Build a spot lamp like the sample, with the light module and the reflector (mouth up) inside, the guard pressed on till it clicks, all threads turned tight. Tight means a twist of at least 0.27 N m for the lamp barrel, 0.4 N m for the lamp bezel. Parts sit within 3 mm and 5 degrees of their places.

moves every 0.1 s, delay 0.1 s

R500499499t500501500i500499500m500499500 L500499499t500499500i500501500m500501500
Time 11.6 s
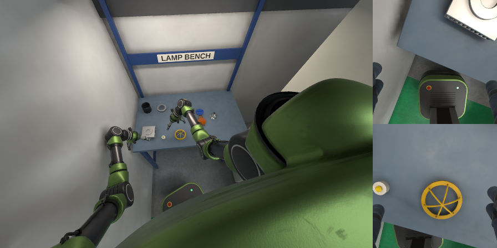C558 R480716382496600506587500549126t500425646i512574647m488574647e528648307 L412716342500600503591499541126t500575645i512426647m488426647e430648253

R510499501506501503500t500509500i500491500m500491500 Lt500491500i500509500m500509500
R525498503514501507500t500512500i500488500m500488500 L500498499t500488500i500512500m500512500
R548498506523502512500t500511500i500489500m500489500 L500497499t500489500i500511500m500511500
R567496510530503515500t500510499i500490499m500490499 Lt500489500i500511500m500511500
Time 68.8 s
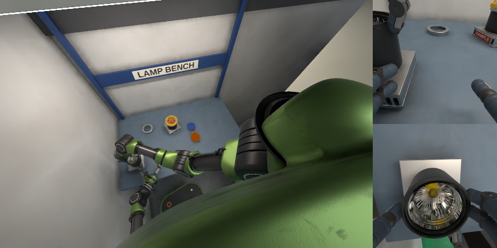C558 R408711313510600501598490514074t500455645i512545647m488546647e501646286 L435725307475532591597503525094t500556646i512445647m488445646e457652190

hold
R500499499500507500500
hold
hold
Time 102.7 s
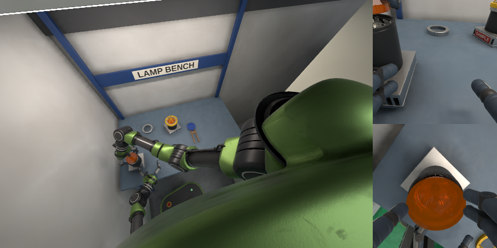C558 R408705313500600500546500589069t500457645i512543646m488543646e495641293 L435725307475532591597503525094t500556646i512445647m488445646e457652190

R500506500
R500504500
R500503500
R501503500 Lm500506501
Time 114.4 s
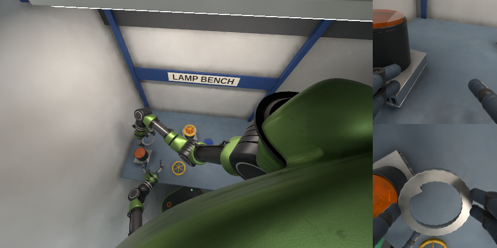C558 R430698338503600505540495592084t500450645i512551646m488550646e503644299 L442725310491533594600502509087t500552646i512449646m488448647e456653193

R471504454498453502500 Lm500502500
R481510469499463502500 Lm500503500
R489511482499474501500
R496508493500486501500 Lm500504500
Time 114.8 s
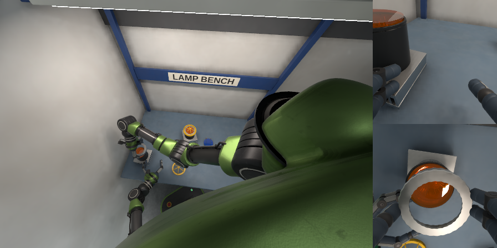C558 R421699323499600504487496599084t500450645i512551646m488550646e494640297 L442725310491533594600502509087t500552646i512449646m488447647e456653193

hold
R501500500500499500500 Lm500505500
Lm500506500
hold
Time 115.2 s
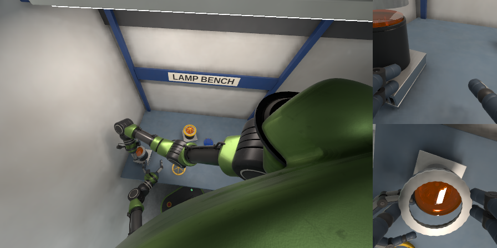C558 R420701322499600503479496598084t500450645i512551646m488550646e493639297 L441725310491533594600502509087t500552646i512449646m488446646e456653193

Lm500507500
Lm500507500
L503505496m500508500
L503506496
L503507496
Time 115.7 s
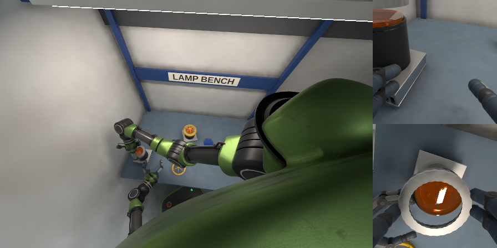C558 R420701322499600503479496598084t500450645i512551646m488550646e493639297 L441725310491533594600502509087t500552646i512449646m488447646e456653194

R501500499 Lm500508501
Lm500509501
L503507495
hold
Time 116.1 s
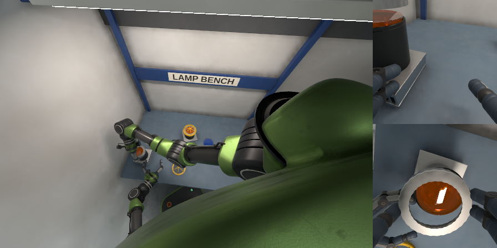C558 R420701322499600503479496598084t500450645i512551646m488550646e493639297 L441725311491532594600503508087t500552646i512449646m488447647e456653194

Lm500510500
hold
hold
L504508494m500511500
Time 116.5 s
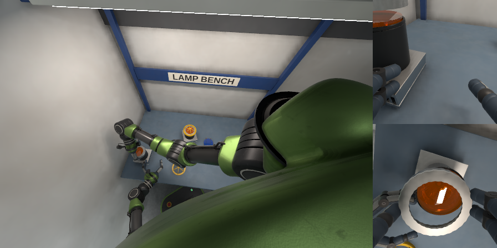C558 R420701322499600503479496598084t500450645i512551646m488550646e493639297 L441725311491532594600504508087t500552646i512449646m488447647e456653194

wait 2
R501499500 L504507494m500511500
R500500502 Lm500512500
R499501504
R498502505501500501500
R498502505
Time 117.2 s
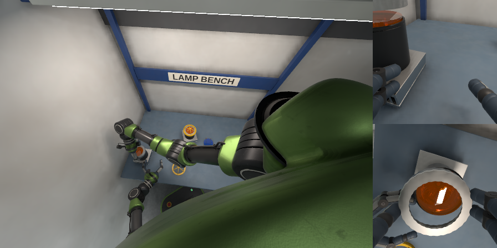C558 R419702323499600503479496598084t500450645i512551646m488550646e492638298 L441725311491532594600504508087t500552646i512449646m488448647e456653194

R498503504 Lm500513500
R499504503
R500505501
R500505500
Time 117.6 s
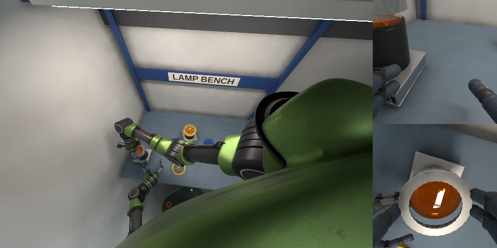C558 R418703324498600504479495598084t500450645i512551646m488550646e492637299 L441725311491532594600504508087t500552646i512449646m488448647e456653194

R501506499 Lm500514499
R501506500
R501506500
R501506500 L504507493
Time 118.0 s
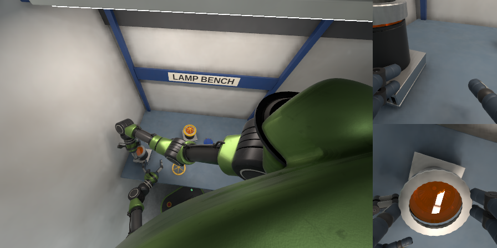C558 R418706324498600504479495598084t500450645i512551646m488550646e491637299 L441725311491532594600504508086t500552646i512449646m488448646e456653194

R501505499 Lm500514500
R501504499
R501503499 Lm500515500
R501503500
